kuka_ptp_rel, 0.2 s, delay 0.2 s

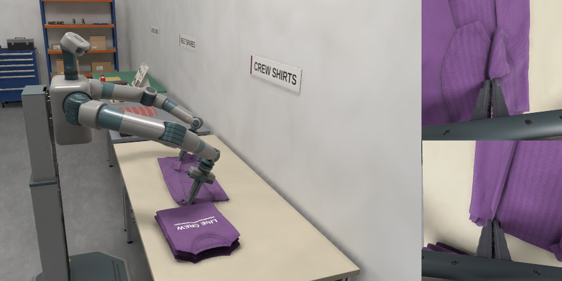R joints 81 35 -116 77 -73 78 -53, 558 -290 822, -42 0 -91, 91 0 -42, 2. L joints 79 20 -111 55 -70 85 -58, 635 208 831, -43 0 -90, -90 0 43, 4. Torso joints 790. Base. Camera 81 -1980 1750, 31 89 -33, 95 -32 1

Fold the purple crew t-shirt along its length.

R: PTP_REL {A1 0.04, A2 -0.12, A3 -0.14, A4 0.19, A5 -0.33, A6 -0.19, A7 0.46}
R: GRIP(14.4)
L: PTP_REL {A1 -0.05, A2 -0.19, A3 -0.22, A4 0.02, A5 -0.44, A6 -0.21, A7 -0.11}
L: GRIP(14.4)
